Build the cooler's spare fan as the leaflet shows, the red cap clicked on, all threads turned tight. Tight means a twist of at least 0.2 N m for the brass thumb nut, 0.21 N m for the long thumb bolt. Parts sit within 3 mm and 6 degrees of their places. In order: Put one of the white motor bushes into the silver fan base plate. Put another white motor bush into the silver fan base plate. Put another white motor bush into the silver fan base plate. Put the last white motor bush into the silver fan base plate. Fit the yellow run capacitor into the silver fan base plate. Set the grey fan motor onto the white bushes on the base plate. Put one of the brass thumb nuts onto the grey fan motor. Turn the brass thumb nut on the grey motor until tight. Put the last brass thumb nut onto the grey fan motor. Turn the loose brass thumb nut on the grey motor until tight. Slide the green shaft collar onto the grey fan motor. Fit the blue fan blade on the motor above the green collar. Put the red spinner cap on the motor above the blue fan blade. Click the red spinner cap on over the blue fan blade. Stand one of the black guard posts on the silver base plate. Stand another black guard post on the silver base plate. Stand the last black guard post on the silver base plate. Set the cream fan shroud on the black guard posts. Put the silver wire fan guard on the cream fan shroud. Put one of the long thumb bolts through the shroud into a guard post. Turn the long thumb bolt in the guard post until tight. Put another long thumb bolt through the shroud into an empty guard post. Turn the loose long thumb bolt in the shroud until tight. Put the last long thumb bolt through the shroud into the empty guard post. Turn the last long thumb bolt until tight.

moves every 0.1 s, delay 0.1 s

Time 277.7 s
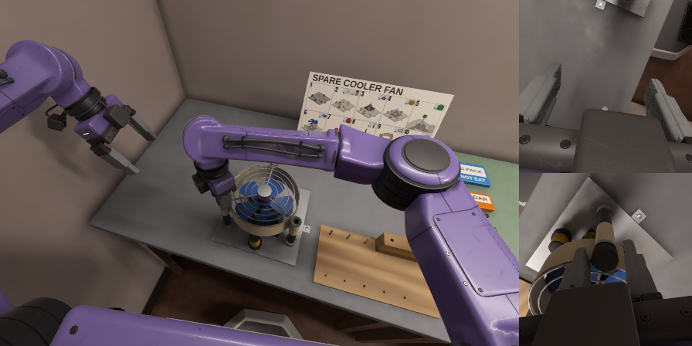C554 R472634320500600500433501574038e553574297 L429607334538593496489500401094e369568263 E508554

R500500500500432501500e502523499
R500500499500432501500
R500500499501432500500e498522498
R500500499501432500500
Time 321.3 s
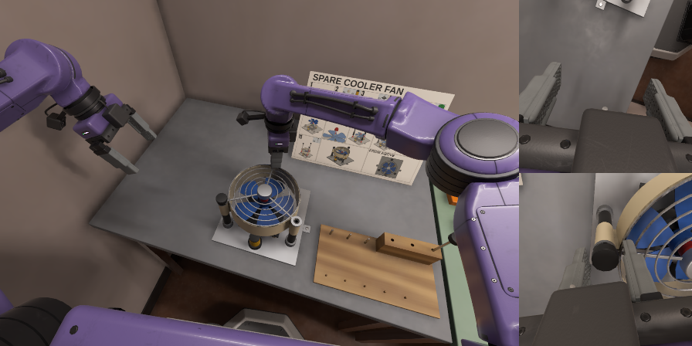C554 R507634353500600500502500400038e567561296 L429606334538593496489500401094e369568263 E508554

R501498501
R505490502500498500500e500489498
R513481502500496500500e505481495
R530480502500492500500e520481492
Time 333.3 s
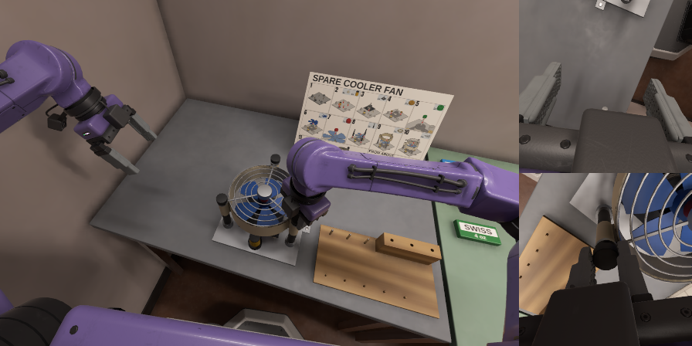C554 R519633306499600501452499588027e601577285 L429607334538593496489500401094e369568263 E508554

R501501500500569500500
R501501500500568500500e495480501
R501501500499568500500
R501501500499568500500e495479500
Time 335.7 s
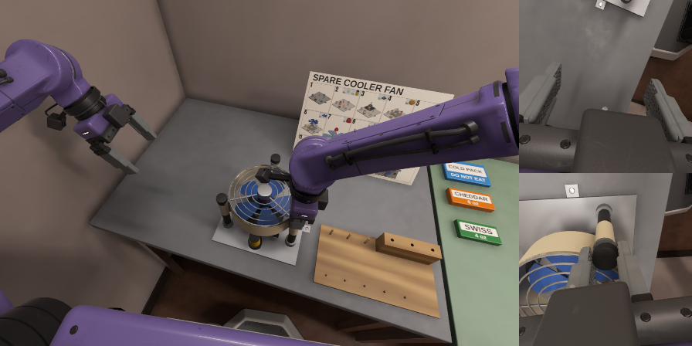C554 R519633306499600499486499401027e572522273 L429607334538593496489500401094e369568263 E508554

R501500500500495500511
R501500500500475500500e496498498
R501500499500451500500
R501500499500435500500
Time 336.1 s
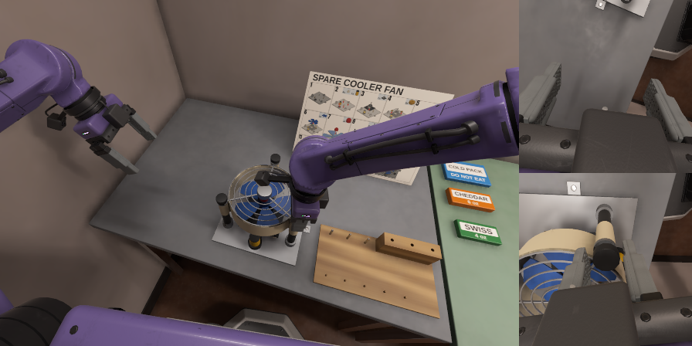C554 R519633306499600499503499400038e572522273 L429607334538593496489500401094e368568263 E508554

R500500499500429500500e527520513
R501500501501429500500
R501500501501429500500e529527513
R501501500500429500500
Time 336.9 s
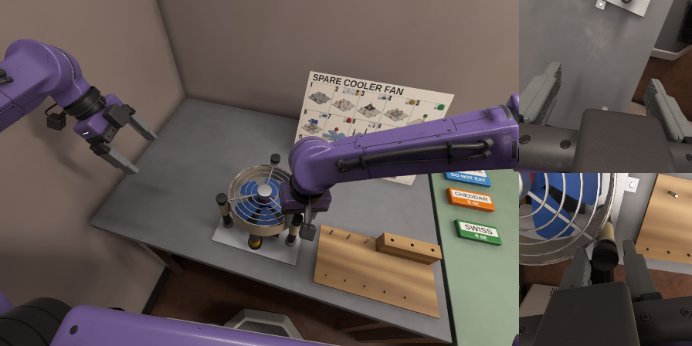C554 R519633306500600500598500520038e588537280 L429606334538593496489500401094e369568263 E508554

R500500500500429500500e517529507
R500500500500429500500
R500500500500429500500e513528505
R500500500500429500500
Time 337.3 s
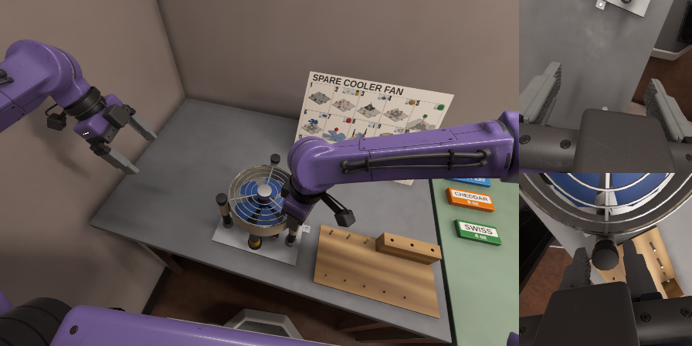C554 R519633306500600500547500588038e594547282 L429607334538593496489500401094e369568263 E508554

R500501500500429500500e510527504
R500501500500428500500
R500501499500428500500e508526503
R500500500500429500500
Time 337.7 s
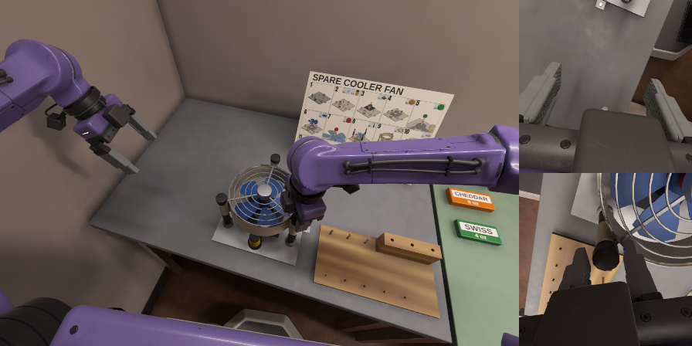C554 R519633306500600500461500592038e597556284 L429606334538593496489500401094e369568263 E508554

R500500500500429500500e506525502
R500500500500429500500
R500500500500429500500e505525501
R500500500500429500500
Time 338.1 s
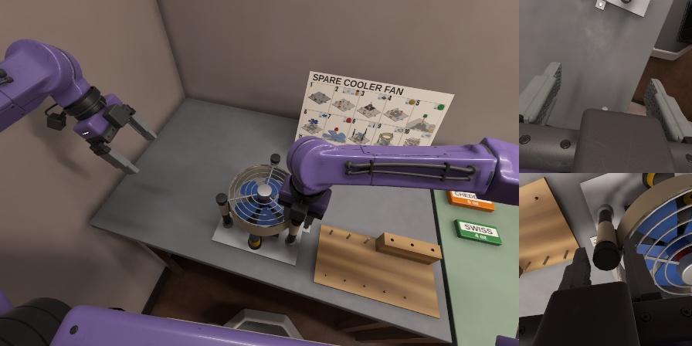C554 R519633306500600500404500528038e599564285 L429606334538593496489500401094e369568263 E508554

R500500500500429500500e502524501
R500500500500428500500
R500500499500428500500e503524499
R500500500500429501500
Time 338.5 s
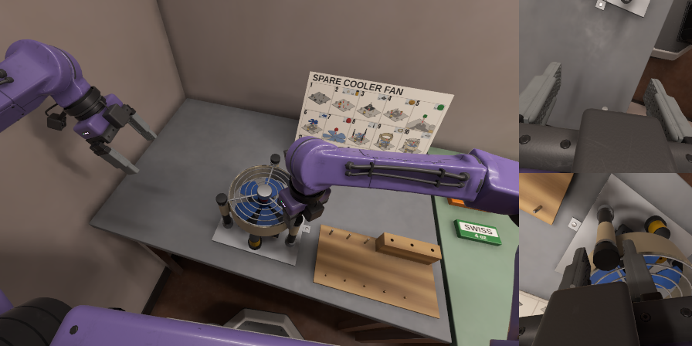C554 R519633306500600500417500444038e600573285 L429607334538593496489500401094e369568263 E508554

R500500499500429500500e500527499
R500500500500429500500e500530498
R500501500500432500500
R500501500500453500500
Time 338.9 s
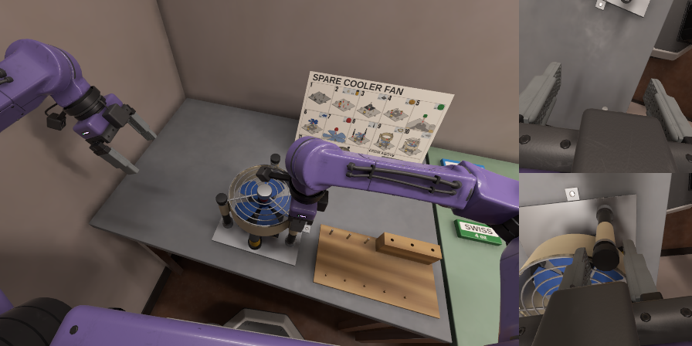C554 R519633306500600500491500400038e600582285 L429606334538593496489500401094e369568263 E508554

R500500500500477500500
hold
hold
hold
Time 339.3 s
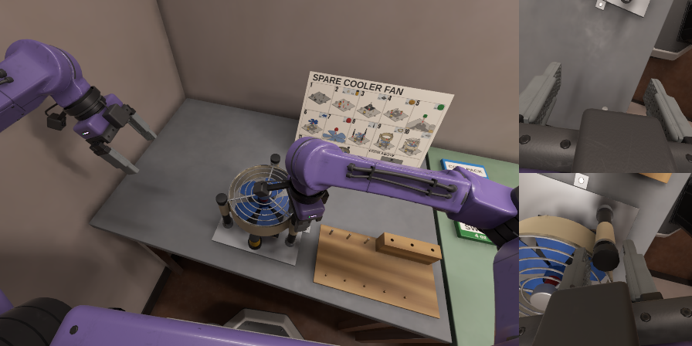C554 R519633306500600500522500402038e600586284 L429607334538593496489500401094e369568263 E508554

R500500500500525500482e502495500
R500500500500549500500
R500500500500567500500e503479501
R500500500500570500500e502477501
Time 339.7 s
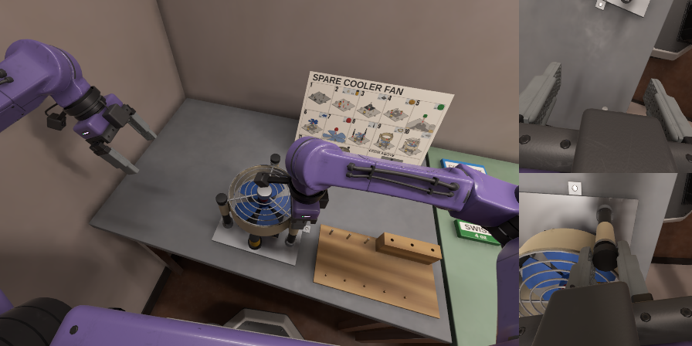C554 R519633306500600500486500401027e600584285 L429606334537593496489500401094e368568263 E508554

R500500500500571500500e500479501
R500500500500571500504
R501500500500571500500e499478500
R501500500500571500500e498479500
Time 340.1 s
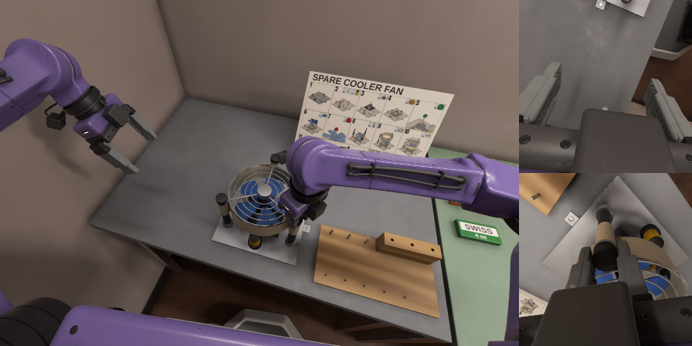C554 R519633306500600500415500447027e600576285 L429606334537593496489500401094e369568263 E508554

R501500500500571500500
R501500500500571500500e496479500
R501500500500571500500
R501500500500571500500e496479499
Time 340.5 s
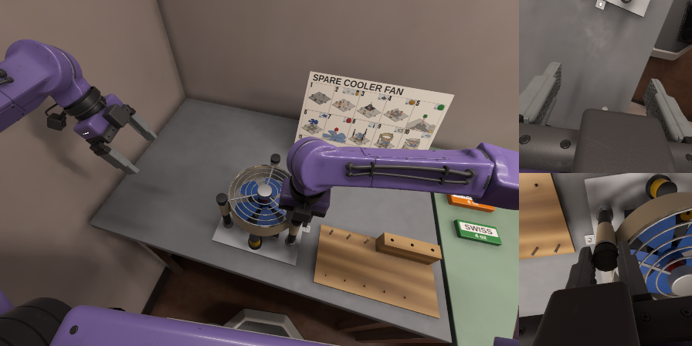C554 R519633306500600500405500532027e600568285 L429607334538593496489500401094e369568263 E508554

R501500500500571500500
R501500500500571500500e493479499
R501500500499571500500
R501500500499571500500e492478498
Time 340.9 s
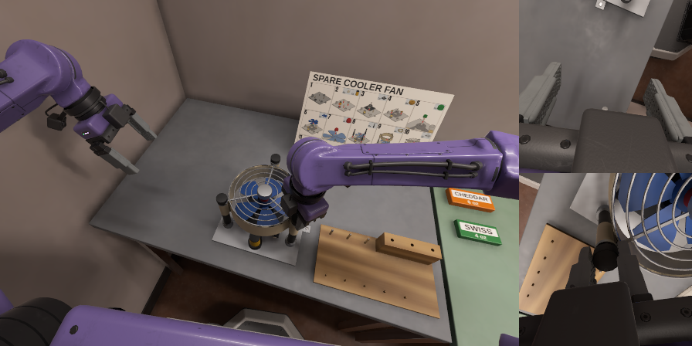C554 R519633306500600500464499593027e598559284 L429607334538593496489500401094e369568263 E508554

R501500500500571500500
R501500500500571499500e490476497
R501500500499571499500
R501500500499571500500e488476496
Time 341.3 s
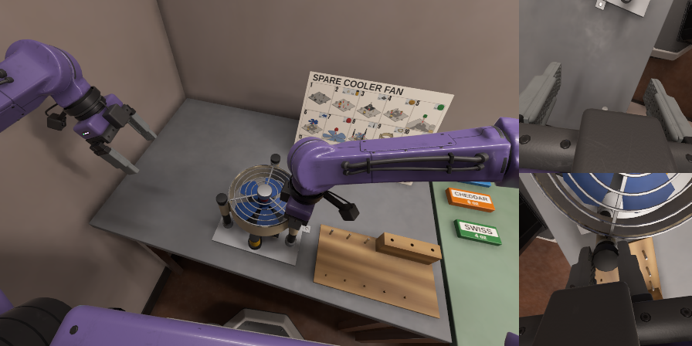C554 R519633306500600501549500587027e595551283 L429607334538593496489500401094e369568263 E508554

R501500500500571500500
R501500500500571500500e485474494
R501500500500571500500
R501500499500571500500e482475492
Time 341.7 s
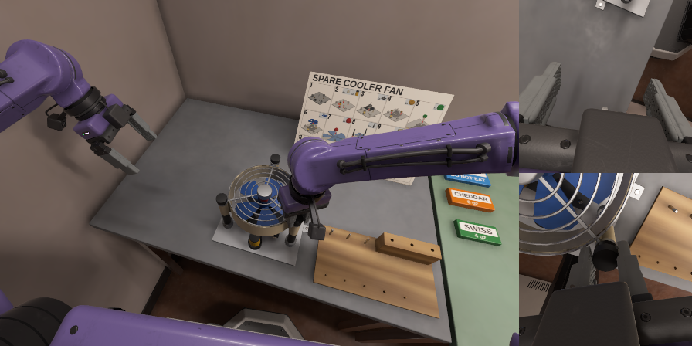C554 R519634306500600500598500518027e590541281 L429607334538593496489500401094e369568263 E508554

R501500499500570500500
R501500499500570500500e477474490
R501500499500571500500
R500500499500571500500e471474488
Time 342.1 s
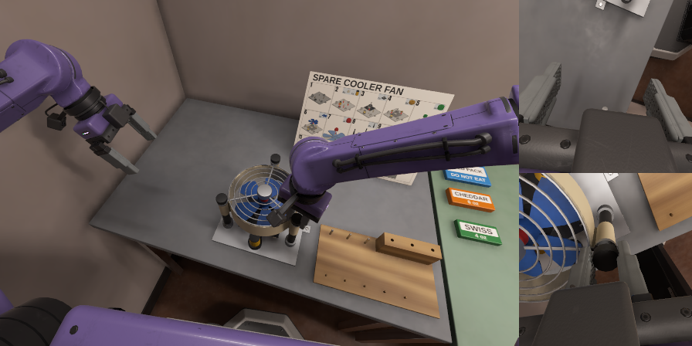C554 R519633306500600500577500436027e583532278 L429607334538593496489500401094e369568263 E508554

R500500499499571499500e456467481
R500500499499566499500e441464475
R500500500500547499500
hold
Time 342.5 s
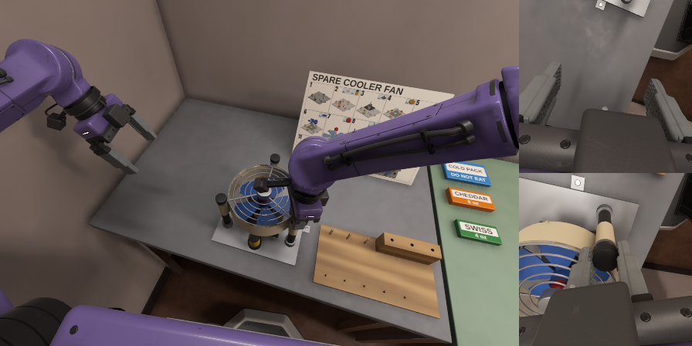C554 R519633306499600499502499400027e569520271 L429606334537593496489500401094e368568263 E508554

hold
hold
R500500500500475501511e501500500
R500500500500451501500
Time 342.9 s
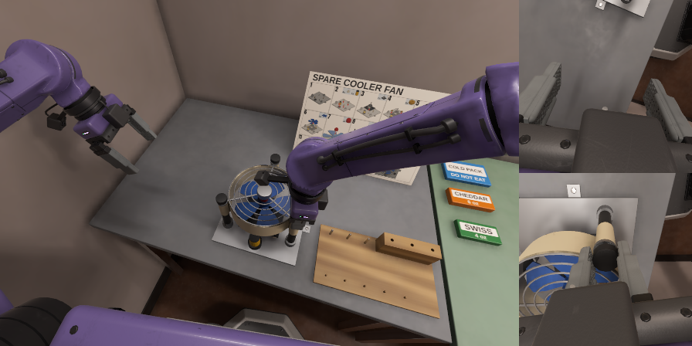C554 R519633306500600500491500400028e562517268 L429607334537593496489500401094e368568263 E508554

R500500500500432500500e526512511
R501500500500429500500
R501500500500429500500e536523517
R501500500500429500500
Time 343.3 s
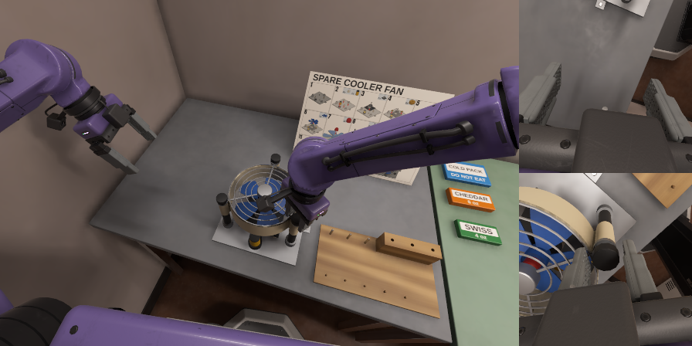C554 R519633306500600500565500424038e569521272 L429606334538593496489500401094e369568263 E508554

R500500500500429500500e533527515
R500500500500429500500
R500500500500429500500e528529512
R500500500500429500500
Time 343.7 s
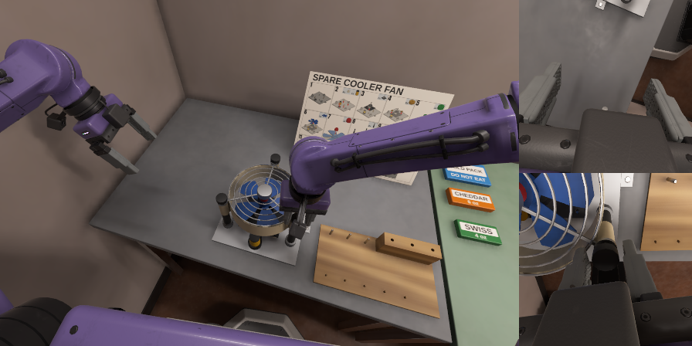C554 R519633306500600500600500502038e581530277 L429606334538593496489500401094e369568263 E508554

R500501500500429500500e523529510
R500501500500430500500
R500500500500430500500e519529508
R500500500500429500500
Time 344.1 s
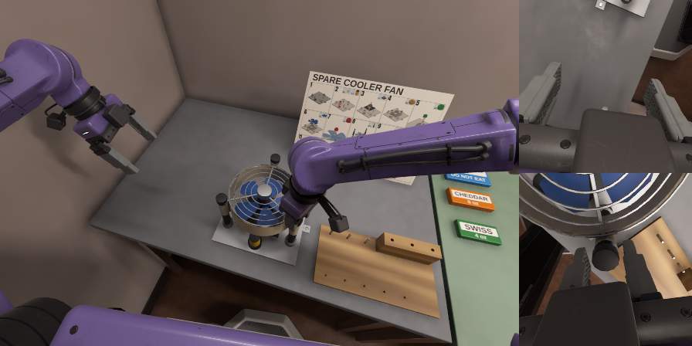C554 R519633306500600500562500578038e589540281 L429606334538593496489500401094e369568263 E508554

R500500500500429500500e515528506
R500501500500429500500
R500500500500429500500e512526504
R500500500500429500500
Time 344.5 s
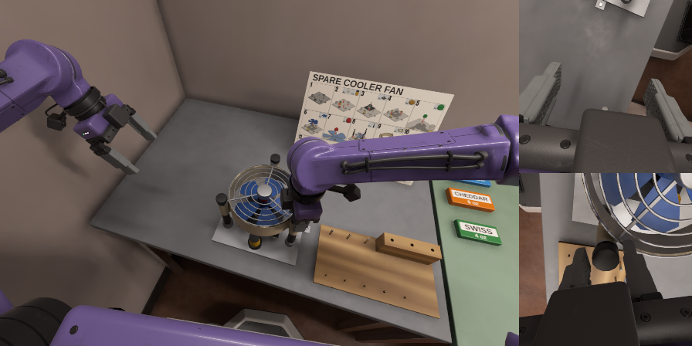C554 R519634306500600500479500598038e594549283 L429607334538593496489500401094e368568263 E508554

R500500499500429500500e510526503
R500500499500429500500
R500500500500429500500e508526502
R500500500500429500500
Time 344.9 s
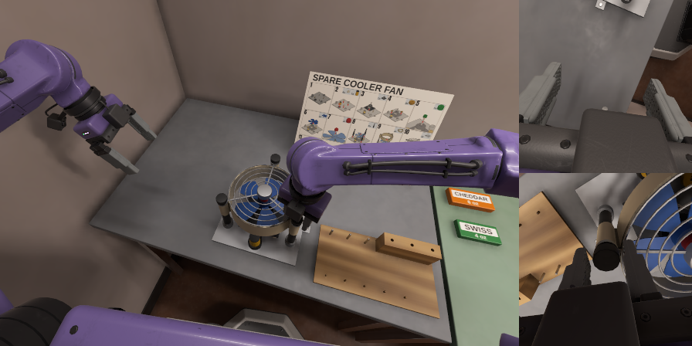C554 R519634306500600500411500546038e598558284 L429607334538593496489500401094e369568263 E508554

R500501500500429500500e507525501
R500500500500429500500
R501500500500429500500e505522500
R500500500500429500500
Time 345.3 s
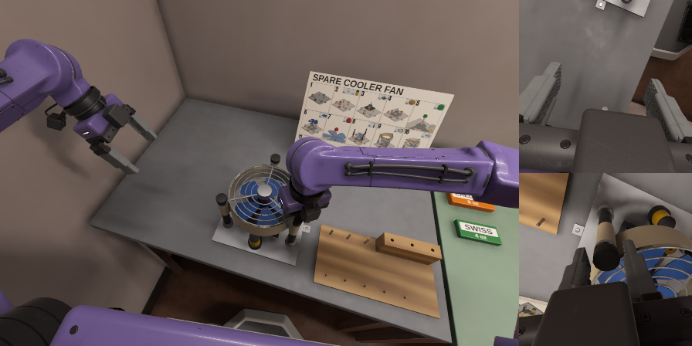C554 R519634306500600500408500461038e599567285 L429607334538593496489500401094e369568263 E508554

R500500499500429500500e503524500
R500500500500429500500e501527500
R500500500500429500500e501532499
R501501500500433500500
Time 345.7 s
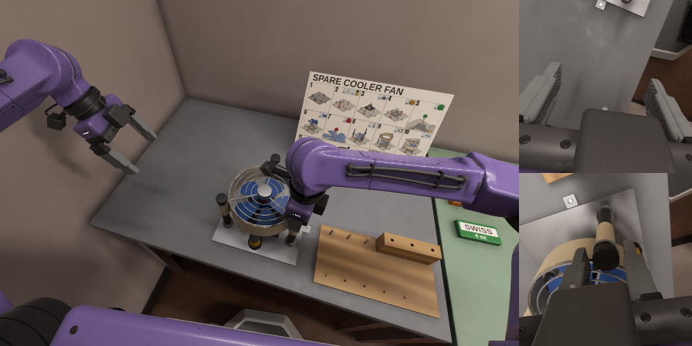C554 R519633306500600500472500404038e600574285 L429606334538593496489500401094e369568263 E508554

R500500500500454500500
R500501500500477500500
hold
hold
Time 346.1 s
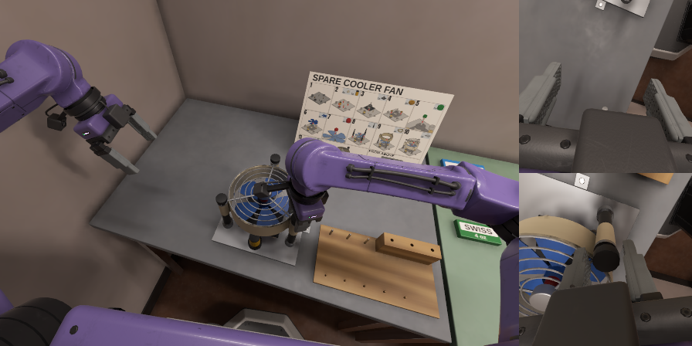C554 R519634306500600500523500403038e600582285 L429607334538593496489500401094e368568263 E508554

hold
R500500499500525500482
R500500499500549500500e500486501
R500499500500567500500
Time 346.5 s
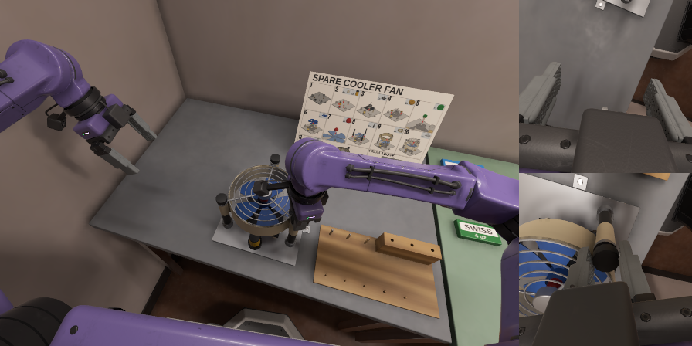C554 R519634306500600500509500400027e600581285 L429607334538593496489500401094e368568263 E508554

R500499500500571500500e501481500
R500499500500571500500
R500499500500571500500e499480500
R500499500500571500504
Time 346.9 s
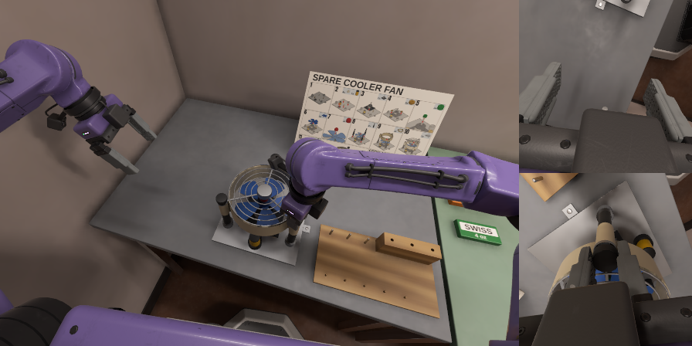C554 R519634306500600500430500429027e600574285 L429607334537593496489500401094e369568263 E508554

R501499500500571500500e498478499
R501499500500571500500
R501499500500571500500e495479499
R501499500500571500500
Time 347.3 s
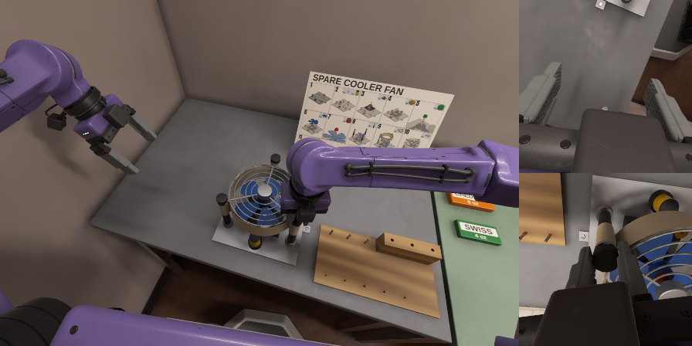C554 R519634306500600500400500509027e600566285 L429607334538593496489500401094e369568263 E508554

R501499500500571500500e494478498
R501499500500571500500
R501499500500571500500e493477497
R501500500500571500500
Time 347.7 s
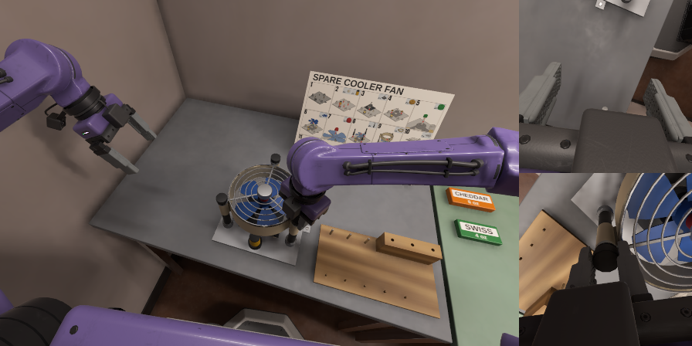C554 R519634306500600500443500582027e598557284 L429606334538593496489500401094e369568263 E508554

R501500500500571500500e490476497
R501500500500571499500
R501500500500570499500e488475496
R501500500499571499500
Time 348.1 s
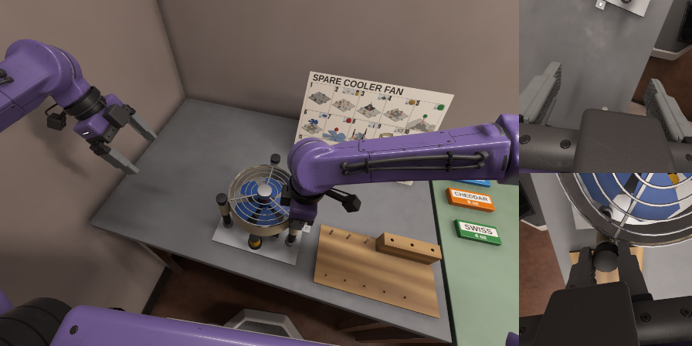C554 R519634306500600500527500596027e594549283 L429607334538593496489500401094e369568263 E508554

R501500500500571500500e486475494
R501500500500571500500
R501500500500570500500e482474492
R501500499500571500500
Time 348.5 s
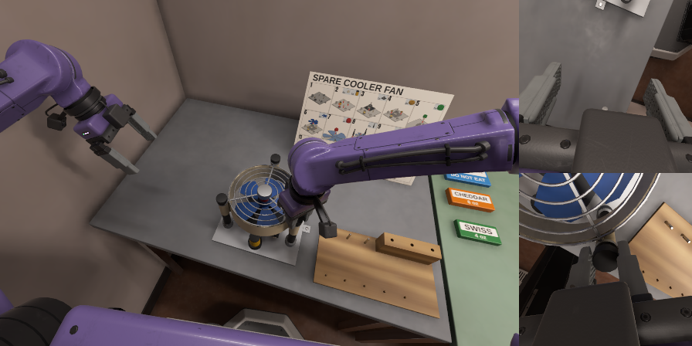C554 R519634306500600500591500541027e589539281 L429607334538593496489500401094e369568263 E508554

R501500499500571500500e477474490
R501500499500571500500
R501500499499570500500e472475488
R501500499499571500500e469475486
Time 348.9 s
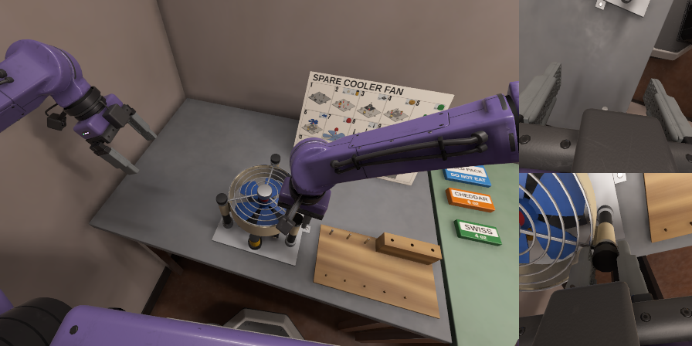C554 R519634306500600500590500456027e581529277 L429607334538593496489500401094e369568263 E508554

R501500499500571499500
R500500499500571499500e465478485
R500500499500566499500e459479482
R500500500500546500500
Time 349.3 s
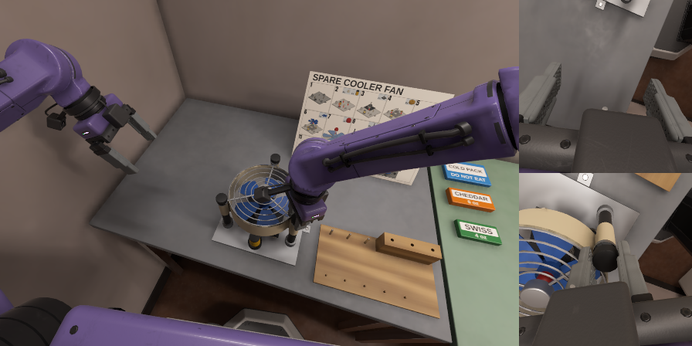C554 R519634306500600500523500403027e569520272 L429606334537593496489500401094e369568263 E508554

R500499500500523500500
hold
hold
hold
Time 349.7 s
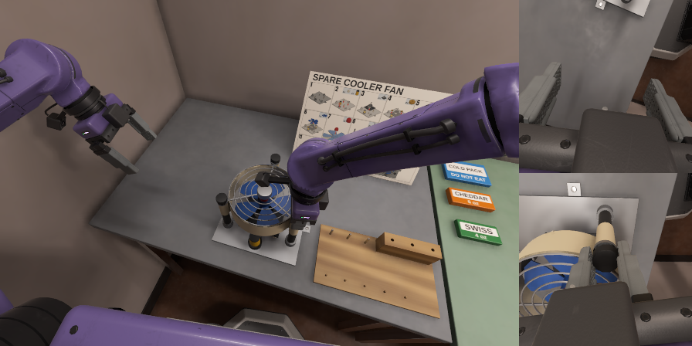C554 R519634306500600500493500400027e562517268 L429606334537593496489500401094e369568263 E508554

hold
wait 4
R500499500500475500511
R500499500500451500500
R500499500500433500500
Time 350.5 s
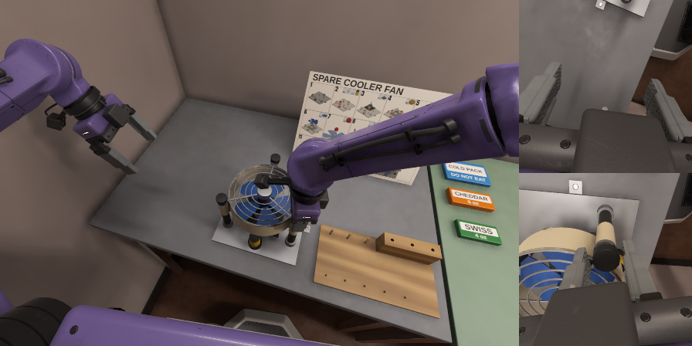C554 R519634306500600500508500400038e562517268 L429606334538593496489500401094e369568263 E508554

R501500500500430500500e534520516
R501500500500429500500
R500500500500429500500e534526516
R500500500500429500500
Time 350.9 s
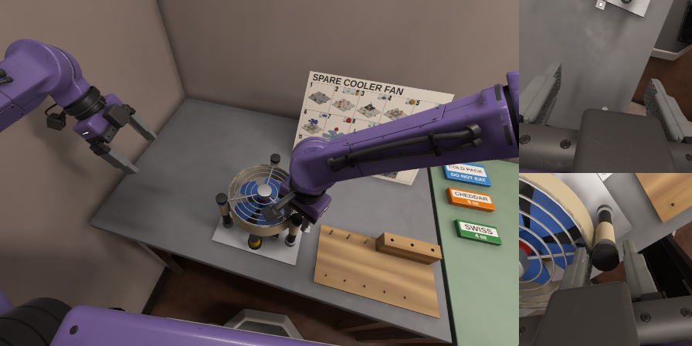C554 R519634306500600500581500442038e574524274 L429606334538593496489500401094e368568263 E508554

R500500500500430500500e529528513
R500500500500430500500
R500500500500430500500e524529511
R500500500501429500500
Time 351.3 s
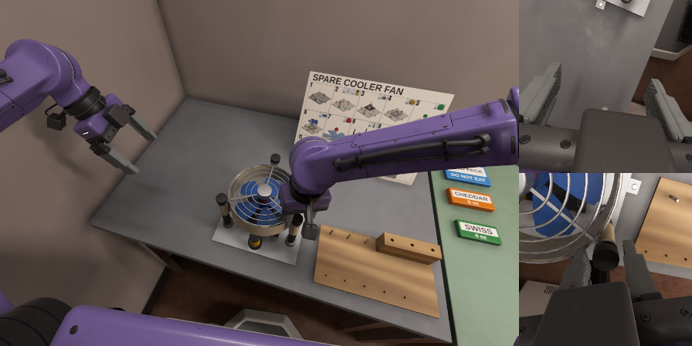C554 R519634306500600500597500525038e584533279 L429606334538593496489500401094e369568263 E508554

R500500500501429500500e520529508
R500500499500429500500
R500500499500430500500e515529507
R500500500500430500500
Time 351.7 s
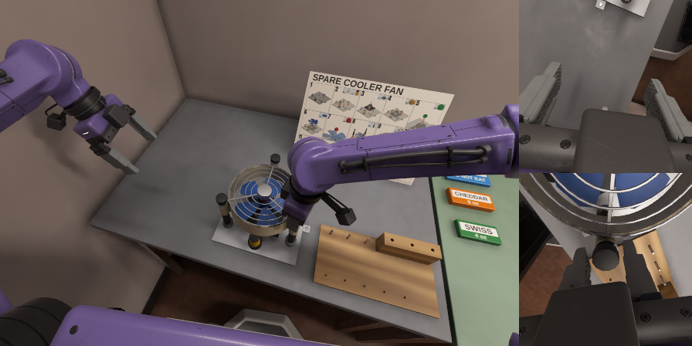C554 R519633306500600500542500591038e591543282 L429606334538593496489500401094e369568263 E508554

R500501500500430500500e512527505
R500501500500429500500
R500500500500429500500e511526503
R500500500500429500500
